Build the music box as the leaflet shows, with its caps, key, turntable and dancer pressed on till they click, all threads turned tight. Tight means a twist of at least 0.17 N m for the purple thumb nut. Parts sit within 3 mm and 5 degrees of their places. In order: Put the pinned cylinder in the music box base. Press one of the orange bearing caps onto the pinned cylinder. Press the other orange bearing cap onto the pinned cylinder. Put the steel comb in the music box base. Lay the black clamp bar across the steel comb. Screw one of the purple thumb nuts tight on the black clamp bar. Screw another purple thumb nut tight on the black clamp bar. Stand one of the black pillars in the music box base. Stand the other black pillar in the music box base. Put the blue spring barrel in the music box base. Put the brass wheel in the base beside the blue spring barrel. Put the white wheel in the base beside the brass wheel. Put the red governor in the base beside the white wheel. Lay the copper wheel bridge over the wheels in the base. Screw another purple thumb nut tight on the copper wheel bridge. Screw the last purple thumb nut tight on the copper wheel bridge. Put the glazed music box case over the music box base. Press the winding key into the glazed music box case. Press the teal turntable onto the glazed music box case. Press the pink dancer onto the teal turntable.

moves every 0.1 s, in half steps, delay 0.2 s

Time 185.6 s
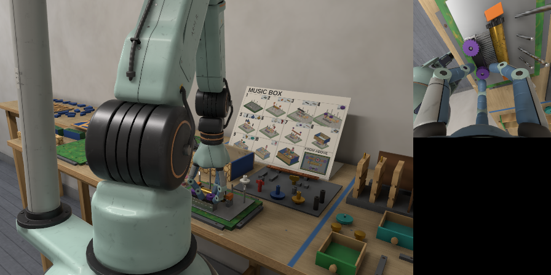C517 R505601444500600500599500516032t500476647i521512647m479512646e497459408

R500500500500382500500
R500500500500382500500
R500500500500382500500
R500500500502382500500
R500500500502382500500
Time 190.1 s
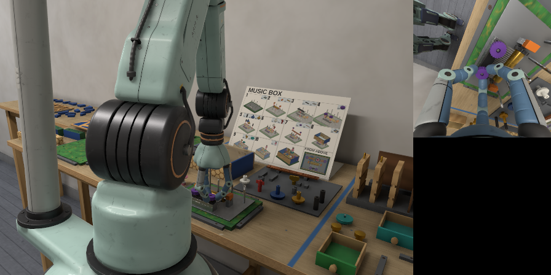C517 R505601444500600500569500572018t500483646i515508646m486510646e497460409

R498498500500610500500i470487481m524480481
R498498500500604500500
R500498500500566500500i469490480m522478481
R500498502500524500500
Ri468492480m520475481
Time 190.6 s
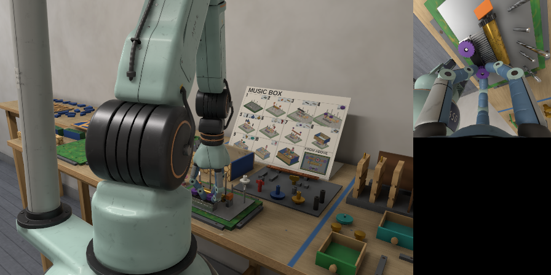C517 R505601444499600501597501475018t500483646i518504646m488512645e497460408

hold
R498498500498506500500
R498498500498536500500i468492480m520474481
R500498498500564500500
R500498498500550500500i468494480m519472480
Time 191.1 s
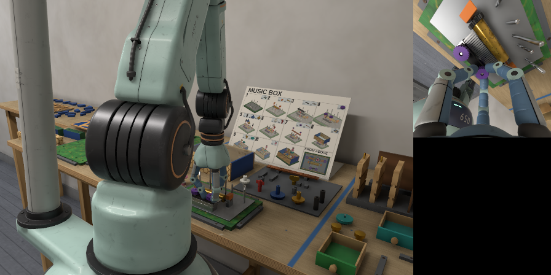C517 R505601444499600500595501469018t500483646i517505646m488512645e497460409

R498498500500522500500
Rt501523487i467496481m518471480
hold
R498498498500506500500t501523487i467497481m517469480
R498498498500538500500
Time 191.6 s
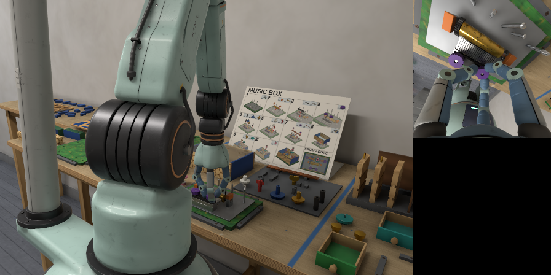C517 R505601444499600501581501441018t500483646i517504646m489513645e497460409

R498498498498564500500
R498498498498550500500t501523487i467498481m517468479
hold
Rt501523487i466500481m516467479
Rt501522487i464499480m521475479
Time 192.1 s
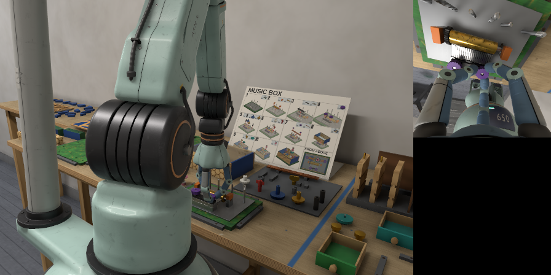C517 R505601444499600500559501420018t500483646i517504646m489512645e497460409

R499500488498502500500i473485481m520506492
Rt500513493i481487487m515501493
Rt500504498i495496497m505501498
Rt500499500i501504500m499500500
Rt500497500i504506501m497501500
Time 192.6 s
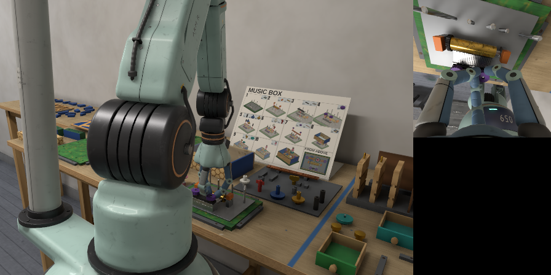C517 R505601446500600501557501418010t500489644i513504645m490489638e497460409

Rt500496499i504506500m496502500
Rt500492500i505507500m490509504
Rt500491501i505508500m490515507
Rt500491502i504506501m492515507
R500498500t500497501i501501501m496512505
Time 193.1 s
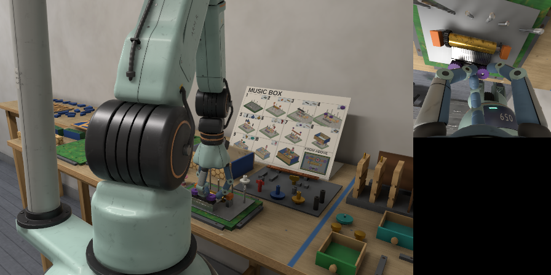C517 R505601444500600501557501418025t500479645i520511646m483493640e497459408

R500484500m500510503
R500470500i499498500
R508464501500502500500
R522466503500504500500m500502500
R550478504500510500500
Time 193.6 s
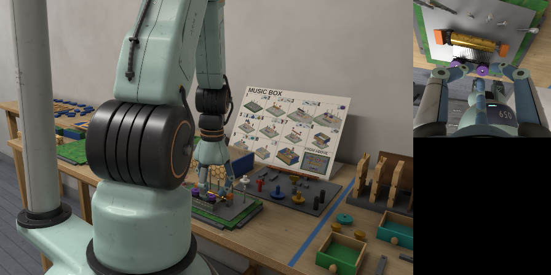C517 R505598444500600501557501418034t500474646i522513647m479510647e496457406

R578488508500518500500
R596496508498522500500
R604496509498522500500
R604496509500522498500
R604494509500522498500
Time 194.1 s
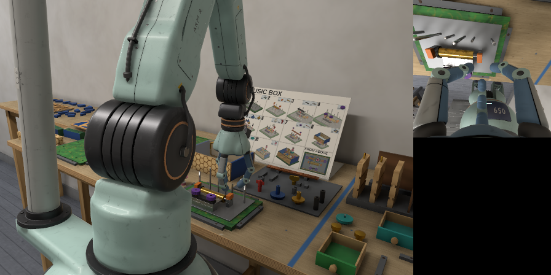C517 R521592445499600500547501412034t500474646i522513647m479512647e502457402

R604494509500522498500
R604496509500522498500
R604496509500522498500
R604496509500524498500
R600496508500522498500
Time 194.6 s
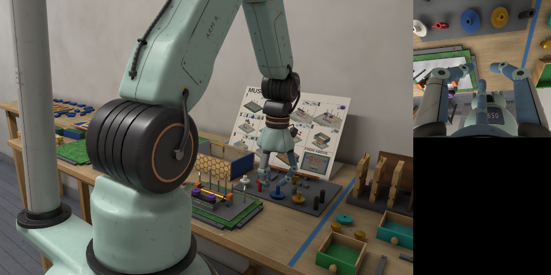C517 R549591447500600501527501404034t500474646i522513647m479512647e515462403

R592496507500520498500
R572498507500516498500
R548500504500510498500
R526506501500506498500
R512512499
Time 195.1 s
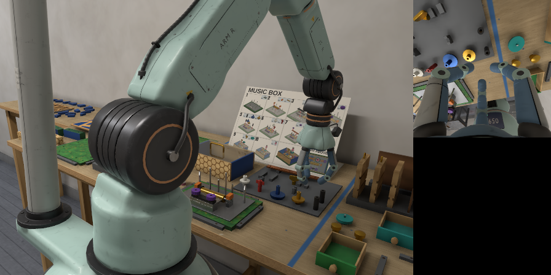C517 R574590449500600501508501400034t500475646i522513647m479512647e527470404

hold
hold
R500500502
hold
hold
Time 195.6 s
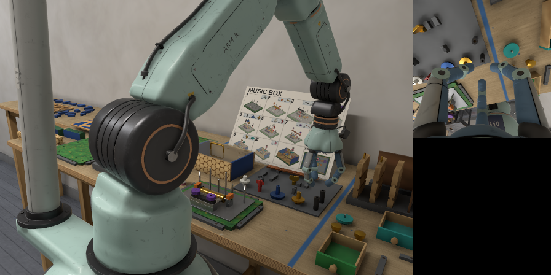C517 R578591450501600501506501400034t500475646i522513647m479512647e529472405

hold
R500510500t500504500i496497500m504498500
R500520500
R502528500498500502500t500504500i496498500
R504530500t500502499i496498498m504498498
R502534500t500510496i487493493m513492493
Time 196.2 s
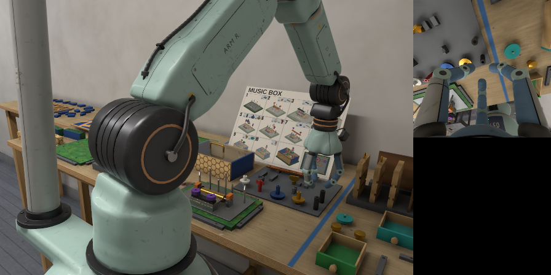C517 R578594450501600501506501400029t500477646i519511647m481511647e530473406

R502534500t500504499i494497498m506497498
R500530498t500510496i488493494m512493494
R502526500t500495503i507504504m493504504
R500522500
R500524500i512506506m489507506
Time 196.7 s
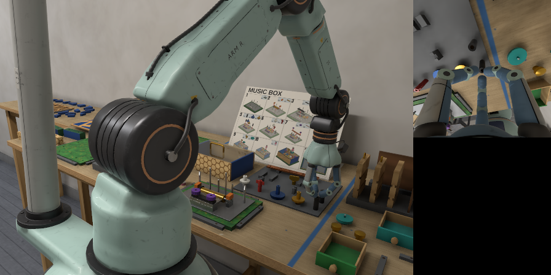C517 R579602450500600500506500400008t500485644i509506643m491505643e533478408

Ri513507507m487508507
Ri515508508m485509508
Ri517509509m483510509
Ri519510510m481511510
Ri522511510m478512510
R498516498i524512511m476513511
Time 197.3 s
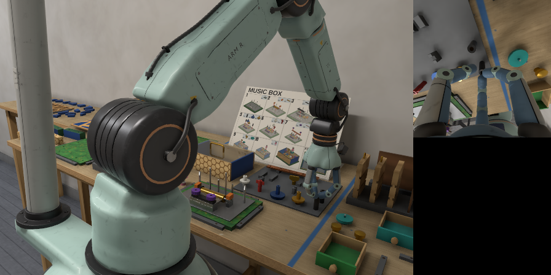C517 R579603450501600500506500400010t500480647i508505641m492505641e534479409

R498508498i526513511m487507505
R500496500i527515511m505497498
R500490500i520512508m510494496
R502478502i494497498m509495497
R498480500i485492495m505497498
